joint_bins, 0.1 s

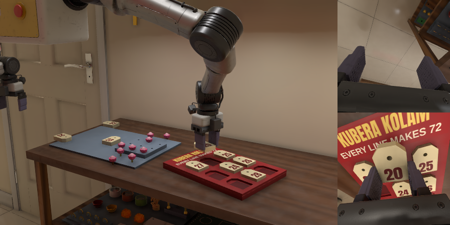R joints -7 74 -38 109 55 -57 -34, 279 -458 77, 0 1 -100, 93 -36 0, 47. L joints -37 19 22 131 28 -98 10, 180 399 118, 0 0 -100, 22 -98 0, 94. Torso joints 491. Camera -797 -981 499, 82 51 -26, 53 -85 -1

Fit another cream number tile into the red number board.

126 128 126 122 129 135 119 101 128 128 128 128 128 128 128 255 128
